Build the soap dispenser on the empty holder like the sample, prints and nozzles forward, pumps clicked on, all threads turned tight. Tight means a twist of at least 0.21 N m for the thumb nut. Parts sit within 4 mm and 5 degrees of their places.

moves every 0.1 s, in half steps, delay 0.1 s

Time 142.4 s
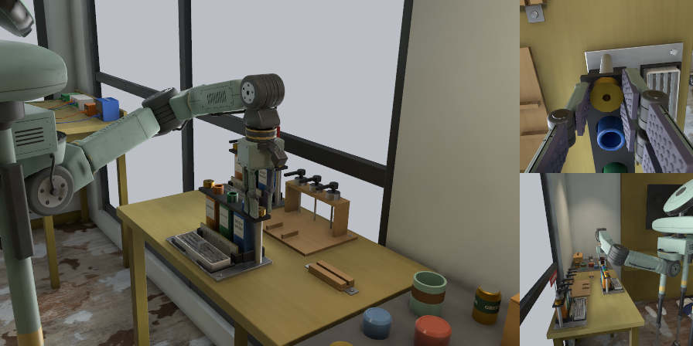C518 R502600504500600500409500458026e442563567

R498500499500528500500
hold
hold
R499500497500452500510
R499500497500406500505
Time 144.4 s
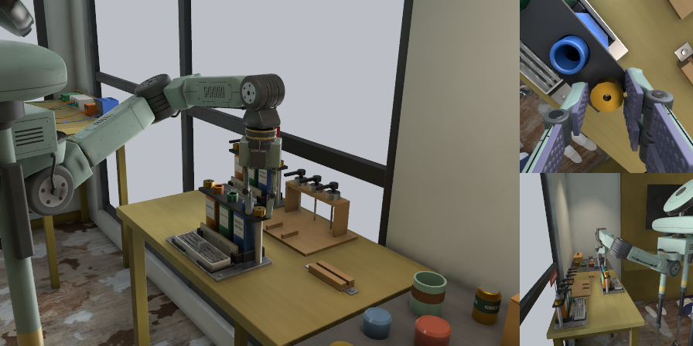C518 R502600504500600500600500501031e437553566

R500500500500562500500
R500500500500606500500
R500500500500614500500
R500500500500618500496e520544505
R500500500500618500500
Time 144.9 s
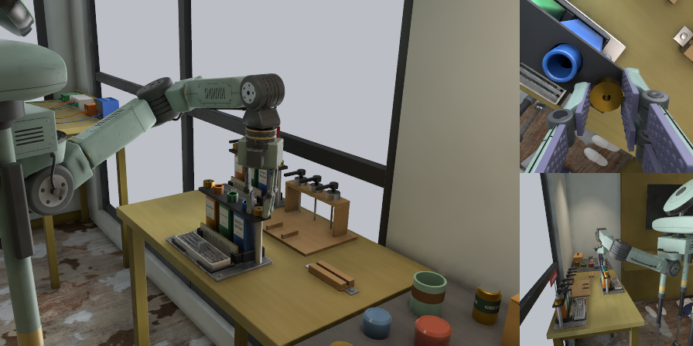C518 R502600504500600500592500461026e439557566

R500500500500618500500e510522501
R500500500500618500500e502506501
R501500498500616500500e502504501
R501500498500618500500e501496498
R501500498500614500500
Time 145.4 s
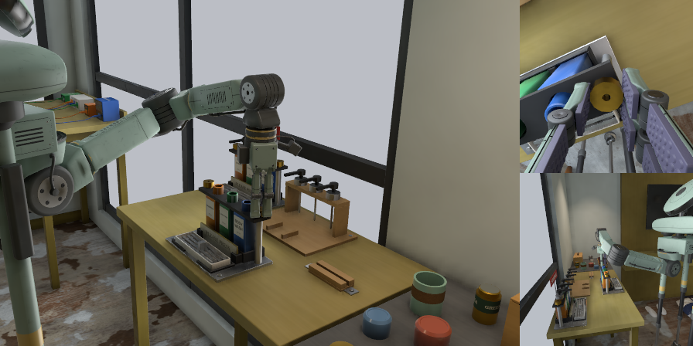C518 R502600504500600500511500401026e442563567

R500500500500616500500e498496499
R500500500500616500500
R500500500500616500500e498496499
R501500498500616500500e498496499
R501500498500600500510
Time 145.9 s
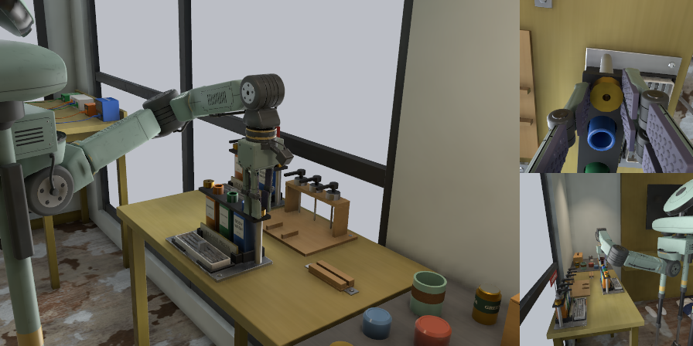C518 R502600504500600500419500441026e442563567

R501500498500522500504
R500500500500440500500
R497498501500394500500
R497500501500384500500
R500500500500382500500
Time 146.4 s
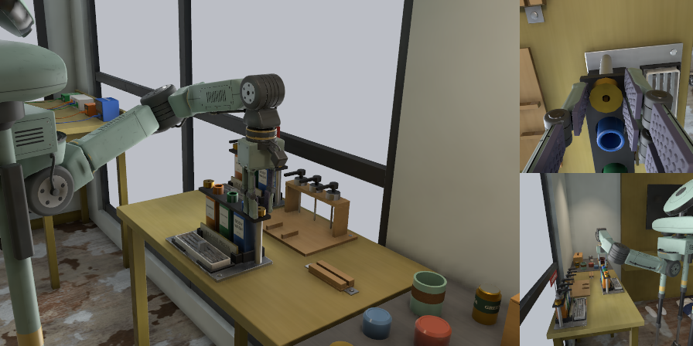C518 R502600504500600500426500433030e439557566

R502500501500382500500e487468493
R500500500500386500500e496490499
R500500500500384500500e498496499
R500500500500384500500e502504501
R500498500500384500500e498498499
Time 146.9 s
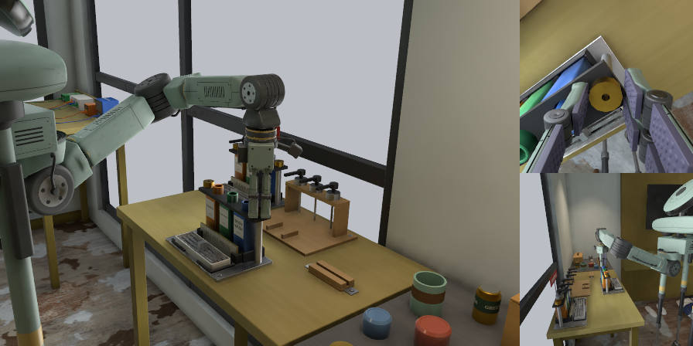C518 R502600504500600500523500403030e438553565

R500500500500386500500e499502502
R500500500500382500500e497498501
R500500500500386500500e499502502
R500500500500384500500e498498499
R500500500500386500500e502504501
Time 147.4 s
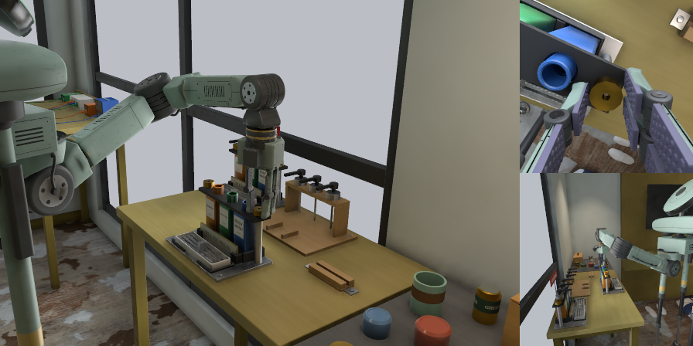C518 R502600504500600500592500461030e438553566

R500500500500400500493
R500500500500476500500
R500500500500560500500e511526506
R500500500500608500500
R500500500500616500500
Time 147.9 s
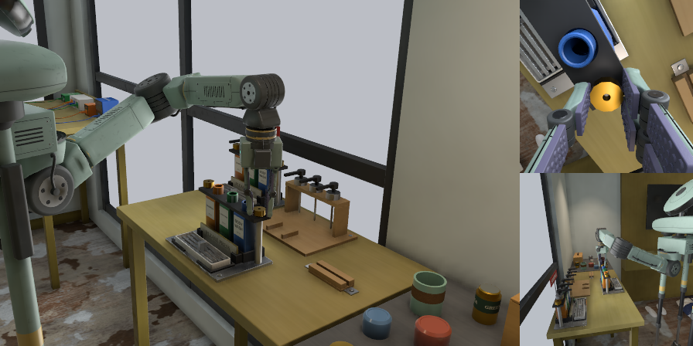C518 R502600504500600500600500501027e438555566

R500500500500616500496
R501500498500612500500
R500500500500462500500
hold
hold
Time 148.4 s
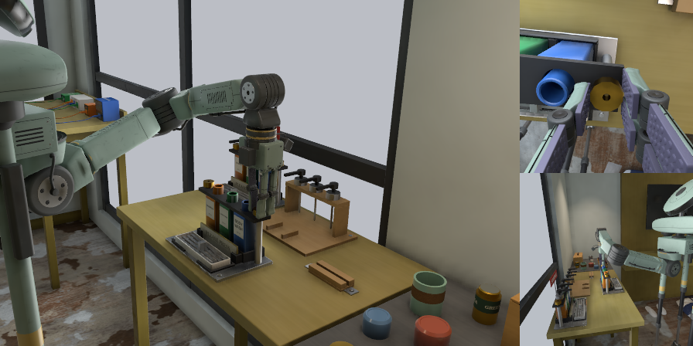C518 R502600504500600500576500435026e441561567

hold
hold
R500500500500500500490
hold
hold
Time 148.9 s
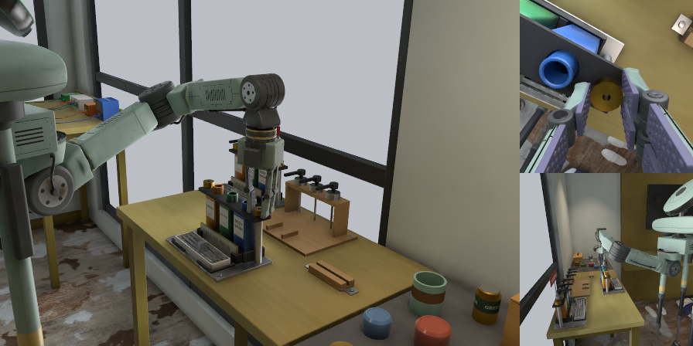C518 R502600504500600500590500457026e440558566

hold
R500500500500506500500
R500500500500514500500e503512503
R500500500500520500500
R500500500500524500500
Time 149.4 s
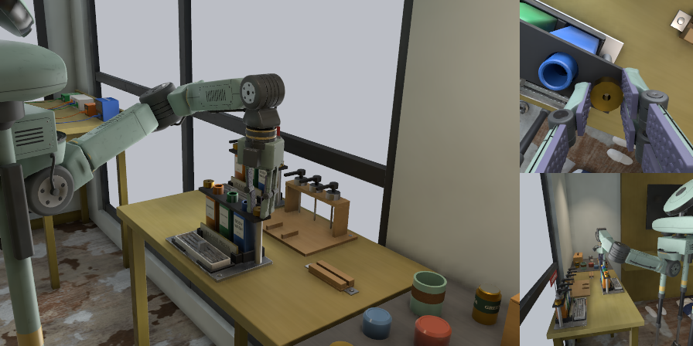C518 R502600504500600500587500451026e440559566

R500500500500524500500
R500500500500524500500
R500500500500520500500
hold
hold
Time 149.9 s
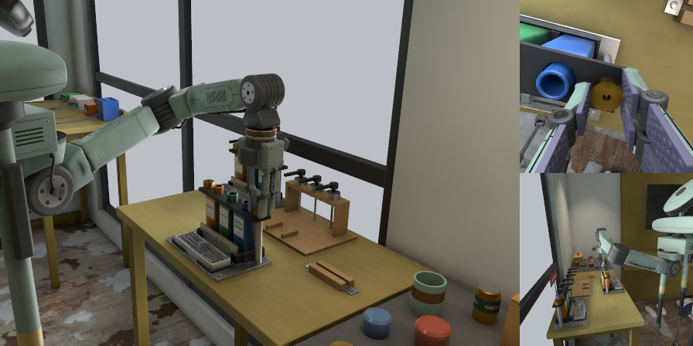C518 R502600504500600500576500435026e441561567

R500500500500510500500
R500500500500520500500
R500500500500526500500
R500500500500524500500
R500500500500516500500
